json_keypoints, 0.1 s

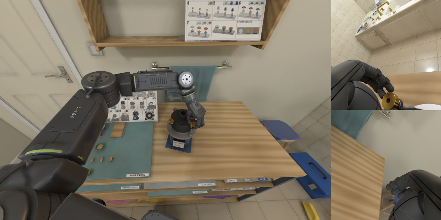R 419 -385 382, 0 0 -100, 100 0 0, 81, tips 13 -10 103, 18 89 104, 3 90 105, -11 90 102, -24 88 86. L 490 7 228, 0 1 -100, 50 87 1, 23, tips 12 -22 104, 21 -58 105, 5 -57 104, -8 -36 47, -18 -35 42. Base. Head 18 42. Camera 134 23 616, 71 23 -67, 31 -95 0
{"right": {"points": [419.6, -385.7, 502.2, 369.0, -385.4, 382.4, 469.6, -385.3, 382.1], "thumb": [12.5, -10.4, 103.3], "index": [17.8, 89.0, 104.3], "middle": [3.3, 89.6, 105.3], "ring": [-10.6, 89.9, 102.2], "little": [-23.7, 87.8, 85.8]}, "left": {"points": [489.8, 6.0, 348.2, 500.8, 25.6, 228.4, 479.5, -11.8, 228.1], "thumb": [12.0, -21.6, 104.2], "index": [21.1, -57.6, 105.2], "middle": [4.9, -56.9, 104.3], "ring": [-8.3, -35.6, 46.6], "little": [-18.1, -35.0, 42.5]}, "base": [0.0, 0.0, 0.000], "head": [0.313, 0.731]}

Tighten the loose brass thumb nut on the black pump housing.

{"right": {"points": [419.2, -385.0, 502.6, 368.6, -384.7, 382.7, 469.2, -384.7, 382.5]}, "left": {"points": [489.8, 6.5, 348.6, 488.9, 28.8, 228.7, 491.4, -14.1, 228.4], "thumb": [12.3, -22.5, 104.0], "index": [21.0, -57.4, 105.1], "middle": [4.9, -57.1, 104.3], "ring": [-8.5, -35.4, 46.7], "little": [-17.8, -35.0, 42.4]}, "base": [0.0, 0.1, 0.000]}
